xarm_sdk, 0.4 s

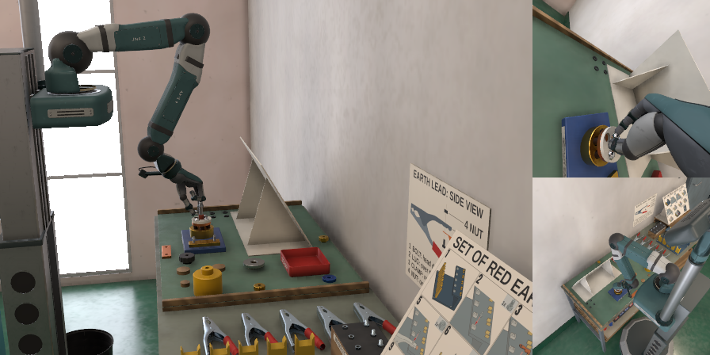R 378 60 105, 18 -26 -95, 83 56 0, 2, tips 15 35 124, 16 59 125, 7 44 65. Base. Camera 236 -1801 685, 18 95 -25, 98 -19 -1
arm.set_servo_cartesian([378.0, 59.8, 104.8, 179.8, 18.5, 123.9])
arm.set_gripper_position(19)
arm.move_thumb(15.2, 34.8, 124.1)
arm.move_index(15.8, 59.4, 125.1)
arm.move_middle(6.7, 44.3, 64.7)
base.move(0.0, 0.0, 0.0)

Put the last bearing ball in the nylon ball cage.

arm.set_servo_cartesian([378.2, 60.5, 96.4, 180.1, 18.9, 124.5])
arm.set_gripper_position(0)
arm.move_thumb(16.0, 41.1, 122.2)
arm.move_index(16.7, 53.2, 123.2)
arm.move_middle(6.6, 44.3, 64.5)
